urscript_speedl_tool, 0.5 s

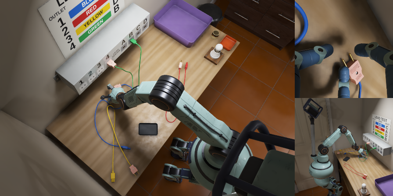R -161 1164 530, -44 72 53, 44 -35 83, 37, tips 0 -26 146, 23 13 146, -23 13 146. Base. Camera 1978, 4 92 39, 100 -4 0

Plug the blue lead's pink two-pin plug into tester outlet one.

speedl(in_tool([-0.056, 0.054, -0.071, 0.17, 0.30, -0.27]), a=5)
rq_move(188)
set_thumb([0.000, 0.000, 0.000])
set_index([0.000, 0.000, 0.000])
set_middle([0.000, 0.000, 0.000])
set_base([0.000, 0.000, 0.000])
